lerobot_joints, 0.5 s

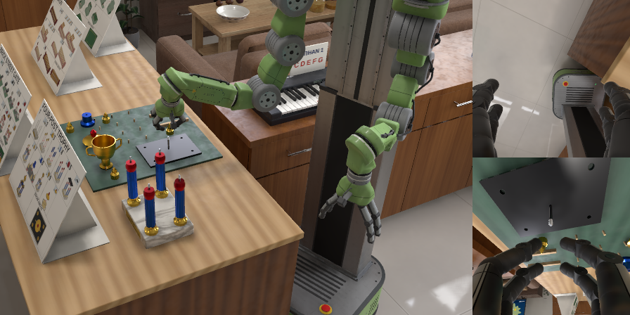R joints 32 0 9 102 92 143 115, 315 -490 879, -29 -41 -87, 82 -58 0, 22, tips 18 -19 147, 18 19 147, -18 19 146, -18 -19 146. L joints 10 -34 61 87 119 149 -161, 383 252 908, 0 0 -100, 0 -100 0, 126, tips 18 74 147, 18 -74 147, -18 -74 147, -18 74 147. Torso joints 760. Base. Camera 1532 731 1956, -65 -49 -58, -63 78 4
{"right_j1.pos": 31.8, "right_j2.pos": 0.3, "right_j3.pos": 9.3, "right_j4.pos": 102.1, "right_j5.pos": 91.6, "right_j6.pos": 143.0, "right_j7.pos": 115.5, "right_grip.pos": 17, "right_thumb_x.pos": 18.1, "right_thumb_y.pos": -18.7, "right_thumb_z.pos": 147.0, "right_index_x.pos": 18.4, "right_index_y.pos": 19.0, "right_index_z.pos": 146.8, "right_middle_x.pos": -18.4, "right_middle_y.pos": 19.0, "right_middle_z.pos": 146.4, "right_ring_x.pos": -18.4, "right_ring_y.pos": -18.6, "right_ring_z.pos": 146.3, "left_j1.pos": 10.2, "left_j2.pos": -34.3, "left_j3.pos": 60.8, "left_j4.pos": 86.7, "left_j5.pos": 118.9, "left_j6.pos": 149.2, "left_j7.pos": -161.4, "left_grip.pos": 100, "left_thumb_x.pos": 18.4, "left_thumb_y.pos": 74.0, "left_thumb_z.pos": 146.6, "left_index_x.pos": 18.4, "left_index_y.pos": -74.1, "left_index_z.pos": 146.5, "left_middle_x.pos": -18.4, "left_middle_y.pos": -74.1, "left_middle_z.pos": 146.5, "left_ring_x.pos": -18.4, "left_ring_y.pos": 74.1, "left_ring_z.pos": 146.5, "t1.pos": 760.1, "forward.pos": 0.0, "left.pos": 0.0, "turn_left.pos": 0.0}

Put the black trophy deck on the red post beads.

{"right_j1.pos": 31.8, "right_j2.pos": 0.7, "right_j3.pos": 7.3, "right_j4.pos": 101.4, "right_j5.pos": 94.9, "right_j6.pos": 139.1, "right_j7.pos": 119.7, "right_grip.pos": 17, "right_thumb_x.pos": 18.1, "right_thumb_y.pos": -18.6, "right_thumb_z.pos": 146.2, "right_index_x.pos": 18.4, "right_index_y.pos": 19.5, "right_index_z.pos": 146.5, "right_middle_x.pos": -18.4, "right_middle_y.pos": 19.1, "right_middle_z.pos": 146.4, "right_ring_x.pos": -18.4, "right_ring_y.pos": -18.9, "right_ring_z.pos": 146.4, "left_j1.pos": 10.2, "left_j2.pos": -34.3, "left_j3.pos": 60.8, "left_j4.pos": 86.6, "left_j5.pos": 118.8, "left_j6.pos": 149.2, "left_j7.pos": -161.4, "left_grip.pos": 100, "left_thumb_x.pos": 18.4, "left_thumb_y.pos": 74.0, "left_thumb_z.pos": 146.6, "left_index_x.pos": 18.4, "left_index_y.pos": -74.1, "left_index_z.pos": 146.5, "left_middle_x.pos": -18.4, "left_middle_y.pos": -74.1, "left_middle_z.pos": 146.5, "left_ring_x.pos": -18.4, "left_ring_y.pos": 74.1, "left_ring_z.pos": 146.5, "t1.pos": 760.0, "forward.pos": 0.0, "left.pos": 0.0, "turn_left.pos": 0.0}
